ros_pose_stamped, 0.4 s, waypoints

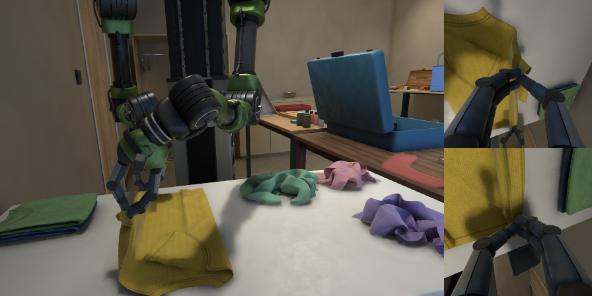R 295 -85 851, 16 -36 -92, 33 -86 40, 0, tips 0 -5 145, 12 5 147, -12 4 147. L 578 31 919, 9 -29 -95, 26 -92 31, 0, tips 0 8 145, 12 -3 146, -12 -2 147. Base. Camera 1034 303 1149, -95 -19 -24, -18 98 -4
right_pose: {position: {x: 0.2954, y: -0.0851, z: 0.8506}, orientation: {x: 0.963, y: 0.178, z: 0.045, w: 0.197}}
right_gripper: {position: 0.0000}
right_thumb: {thumb_x: 0.0000, thumb_y: -0.0054, thumb_z: 0.1453}
right_index: {index_x: 0.0115, index_y: 0.0047, index_z: 0.1472}
right_middle: {middle_x: -0.0115, middle_y: 0.0039, middle_z: 0.1467}
left_pose: {position: {x: 0.5776, y: 0.0314, z: 0.9194}, orientation: {x: 0.978, y: 0.138, z: 0.025, w: 0.153}}
left_gripper: {position: 0.0000}
left_thumb: {thumb_x: 0.0000, thumb_y: 0.0076, thumb_z: 0.1452}
left_index: {index_x: 0.0115, index_y: -0.0033, index_z: 0.1464}
left_middle: {middle_x: -0.0115, middle_y: -0.0024, middle_z: 0.1469}
base: {forward: 0.0000, left: 0.0000, turn_left: 0.000}

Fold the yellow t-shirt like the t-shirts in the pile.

right_pose: {position: {x: 0.2950, y: -0.0843, z: 0.8506}, orientation: {x: 0.963, y: 0.178, z: 0.045, w: 0.199}}
right_thumb: {thumb_x: 0.0000, thumb_y: 0.0190, thumb_z: 0.1307}
right_index: {index_x: 0.0115, index_y: -0.0160, index_z: 0.1365}
right_middle: {middle_x: -0.0115, middle_y: -0.0150, middle_z: 0.1369}
left_pose: {position: {x: 0.5767, y: 0.0353, z: 0.9202}, orientation: {x: 0.978, y: 0.140, z: 0.024, w: 0.154}}
left_thumb: {thumb_x: 0.0000, thumb_y: -0.0170, thumb_z: 0.1310}
left_index: {index_x: 0.0115, index_y: 0.0143, index_z: 0.1367}
left_middle: {middle_x: -0.0115, middle_y: 0.0166, middle_z: 0.1362}
base: {forward: -0.0001, left: 0.0001, turn_left: 0.000}
